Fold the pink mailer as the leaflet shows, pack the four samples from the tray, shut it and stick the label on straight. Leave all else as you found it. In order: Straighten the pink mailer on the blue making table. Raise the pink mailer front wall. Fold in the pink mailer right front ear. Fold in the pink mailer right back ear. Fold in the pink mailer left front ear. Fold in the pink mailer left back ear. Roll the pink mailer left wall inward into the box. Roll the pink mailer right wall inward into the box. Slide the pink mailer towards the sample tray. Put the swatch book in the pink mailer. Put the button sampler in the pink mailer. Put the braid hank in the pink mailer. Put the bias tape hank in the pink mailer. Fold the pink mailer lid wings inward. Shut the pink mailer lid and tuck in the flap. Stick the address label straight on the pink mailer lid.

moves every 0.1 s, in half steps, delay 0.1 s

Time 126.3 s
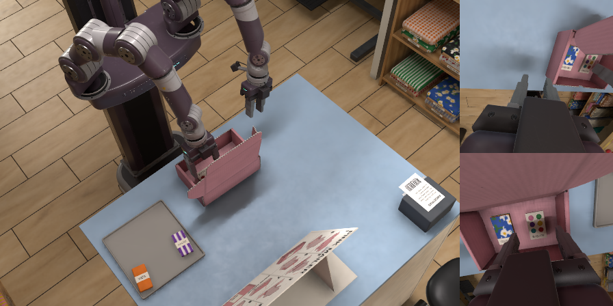C555 R455870492511598486421500439091e420755516 L494861538489597480424479438034e478743571

R423472461503486505500
R412486452505480507500
R416496445503472505500
R424498438502464507500
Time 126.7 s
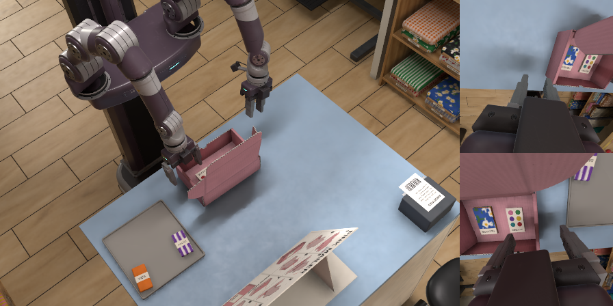C555 R439865483509599490429499429094e410747511 L494861537489597480424479438034e478743571

R432500435502456507500
R443502434501450506500
R456506434501448506500
R472508433499448507500
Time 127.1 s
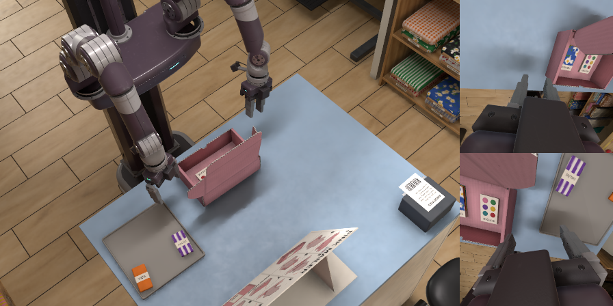C555 R426865469508599494458498409094e401748501 L494861537489597480424479438034e478743571

R495508437499448507500
R513510439499448507500
R523512439501448506500
R525512440501448506500
